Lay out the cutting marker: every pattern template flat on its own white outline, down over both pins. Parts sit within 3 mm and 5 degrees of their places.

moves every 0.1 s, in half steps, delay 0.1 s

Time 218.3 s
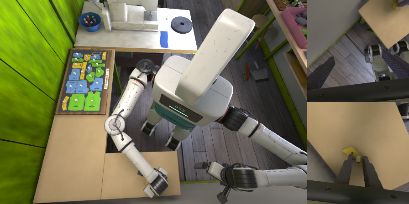C566 R520743233499600500562500579026e473665290 L584699241500600500414500551128e659638246

hold
hold
R500500500500500500483
hold
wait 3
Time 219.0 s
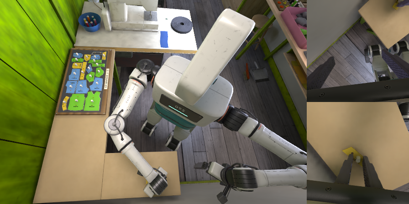C566 R520743233500600500562500579026e473666291 L584699241500600500414500551128e659638246

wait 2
R500500500500500500496
R500498500
R500494500
R498482501
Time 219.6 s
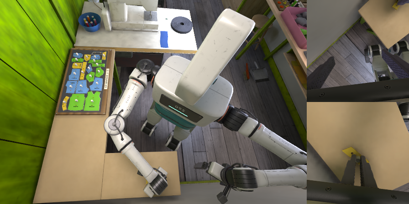C566 R520743233500600500562500579012e473666291 L584699241500600500414500551128e659638246

R493462504
R482448510
R467446522
R448456538500502500500
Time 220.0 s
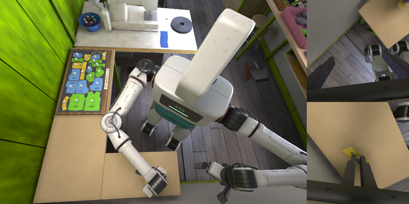C566 R518734235500600500562500579012e470662292 L584699241500600500414500551128e659638246

R427472553501504502500
R413486564503504500500
R405496570502504499500
R403500577502504499500
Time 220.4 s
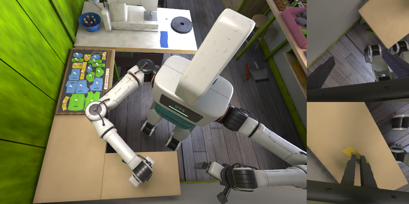C566 R501729247500600499564501577012e454658302 L584699241500600500414500551128e659638246

R404502582503504500500
R405502583503504500500
R407500585503504500500
R409500588503504500500
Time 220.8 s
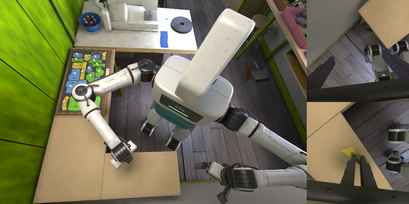C566 R480729265500600499566500575012e437658323 L584699241500600500414500551128e659638246

R412502591501504502500e460498616
R414502594501504502500e471496619
R418500596503504500500e483498621
R422500598503504500500e492504629
